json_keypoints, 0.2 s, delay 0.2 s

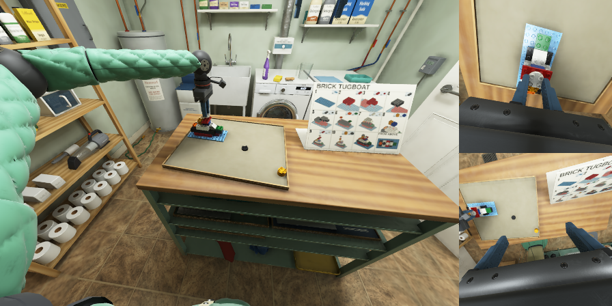R 787 -208 488, 0 0 -100, 0 -100 0, 110. L 818 173 136, 0 0 -100, -99 15 0, 24. Camera 148 7 470, 75 6 -65, 8 -100 0
{"right": {"points": [787.2, -207.8, 607.7, 787.0, -143.0, 487.5, 787.0, -273.0, 487.8]}, "left": {"points": [818.2, 172.7, 256.1, 796.4, 176.1, 136.0, 840.4, 169.5, 136.1]}}

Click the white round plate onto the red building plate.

{"right": {"points": [787.5, -208.4, 607.4, 787.4, -143.6, 487.3, 787.4, -273.6, 487.5]}, "left": {"points": [817.0, 173.4, 247.9, 807.2, 175.1, 127.9, 827.0, 172.1, 127.9]}}
